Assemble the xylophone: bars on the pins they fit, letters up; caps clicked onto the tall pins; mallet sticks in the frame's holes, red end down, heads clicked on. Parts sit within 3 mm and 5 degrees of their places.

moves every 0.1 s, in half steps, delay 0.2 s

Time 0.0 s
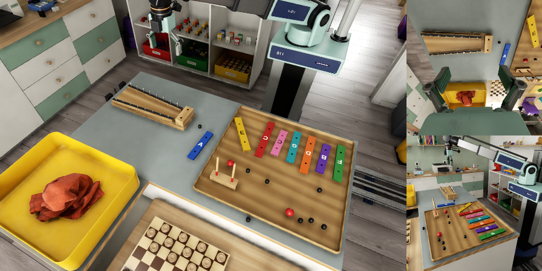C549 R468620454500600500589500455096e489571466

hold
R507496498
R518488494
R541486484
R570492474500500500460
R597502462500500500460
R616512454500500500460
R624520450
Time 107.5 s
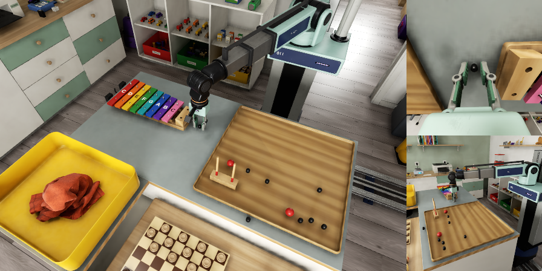C549 R498695431500600500409500541025e517636448

hold
hold
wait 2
R500486500
R500468500
R495436503
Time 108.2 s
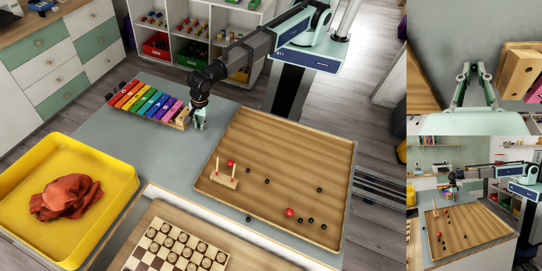C549 R498694431500600500409499541014e517635448

R487412510
R466400524
R443400539501502498500
R420414556
R404432567500504500500
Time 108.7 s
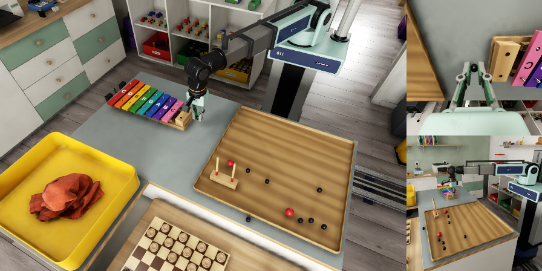C549 R493676435500600500409500542014e513622450

R395452575
R388468580500504500500
R384482582
R384490582
R384496582500502500500
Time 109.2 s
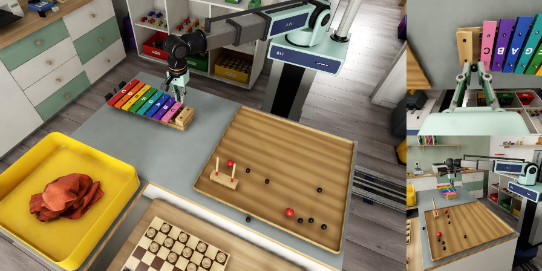C549 R471668451500600500410500544014e495613462

R384502582
R383506583502504501500
R383510583
R383510583
R384512582500502500500
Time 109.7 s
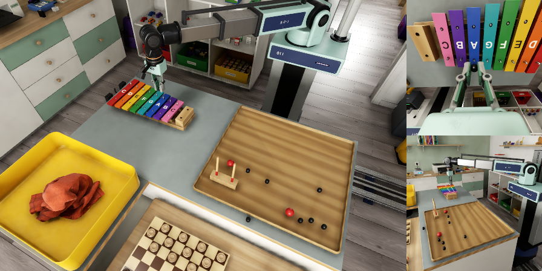C549 R450668466500600500411500545014e473613476

R384516582
R385518580500504500500
R389524578
R397526574
R417530559
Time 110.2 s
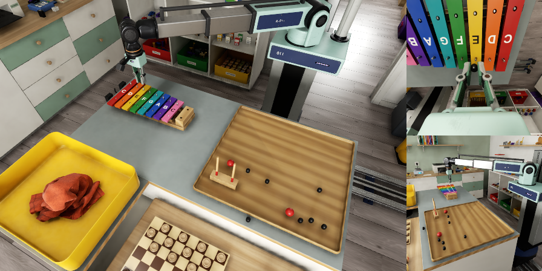C549 R427672482501600500412501547014e451616490

R440530544
R464524525
R483516512
hold
hold
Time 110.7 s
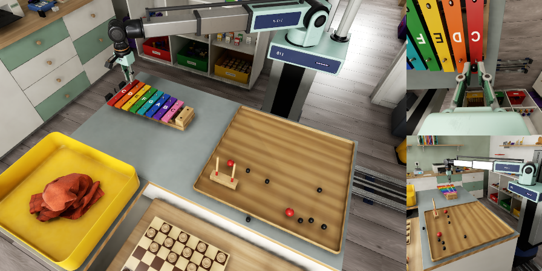C549 R416677491501600500412500547014e439620497

hold
R497506500
R497510500
R497516500
R498520499
R500522500
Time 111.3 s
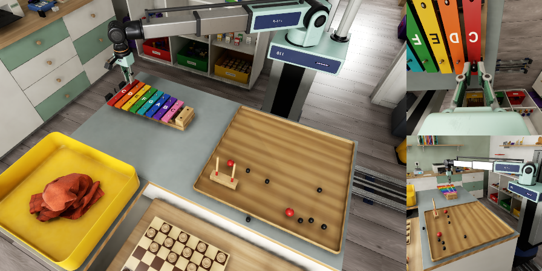C549 R415679491500600500412500547014e439622497

R500524500
R500524500
R500522500
R500516500
R499512502
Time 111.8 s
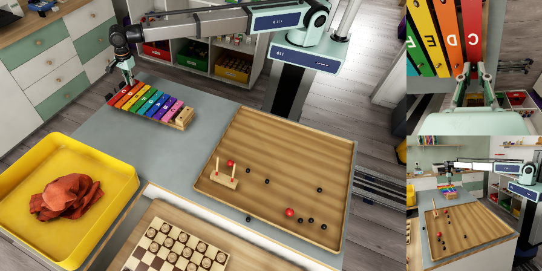C549 R415682491500600500412500547014e439625497

R499504502
R499496502
hold
R499494502
hold
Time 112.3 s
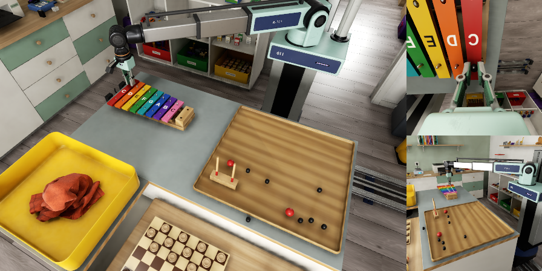C549 R415682491501600500412500547014e439625497

hold
R499494502499500502510
hold
hold
hold
hold
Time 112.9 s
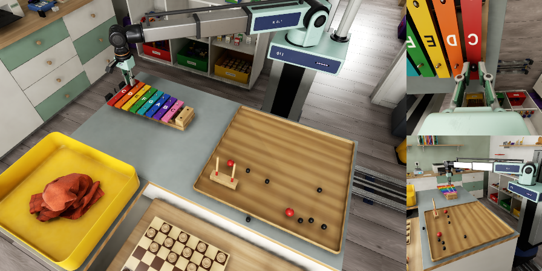C549 R415682491500600500412500547024e439625497

hold
R500486500
R504470495
R523456480
R548452459500498500503
R576460433500494500503
